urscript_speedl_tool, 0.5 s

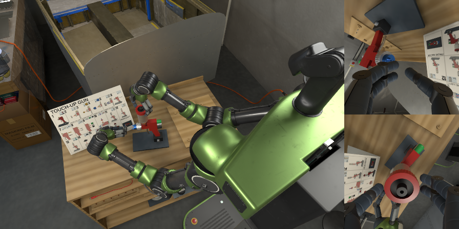R -167 864 707, 0 100 0, 80 0 -60, 65, tips 0 -42 145, 12 41 147, -12 41 147. L -282 991 669, 54 54 65, -84 25 49, 11, tips 0 15 146, 12 -13 146, -12 -13 147. Base. Camera 2066, -1 79 61, 100 1 0

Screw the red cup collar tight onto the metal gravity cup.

speedl(in_tool([-0.001, -0.001, 0.000, 0.00, 0.00, 0.00]), a=5) # right
rq_move(126) # right
set_thumb([0.000, 0.004, 0.000]) # right
set_index([0.000, -0.005, 0.000]) # right
set_middle([0.000, -0.005, 0.000]) # right
speedl(in_tool([0.000, 0.000, 0.000, 0.00, 0.00, 0.00]), a=5) # left
rq_move(232) # left
set_thumb([0.000, 0.000, 0.000]) # left
set_index([0.000, 0.000, 0.000]) # left
set_middle([0.000, 0.000, 0.000]) # left
set_base([0.000, 0.000, 0.000])
